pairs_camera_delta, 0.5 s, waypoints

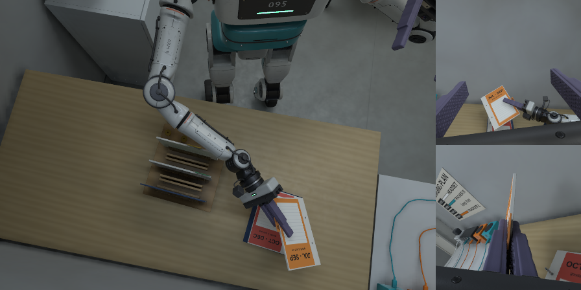R 205 261 875, 56 83 -1, -59 41 70, 5. L 439 -184 632, -41 91 -10, -86 -42 -29, 128. Base. Camera 1106, 0 -19 -98

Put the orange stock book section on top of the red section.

R: position x=+10 y=+15 z=+42 rotation rx=+7.0 ry=+15.5 rz=+12.0 grip=-5 | L: position x=+0 y=+0 z=+0 | base forward=+0 left=+0 turn_left=+0.0
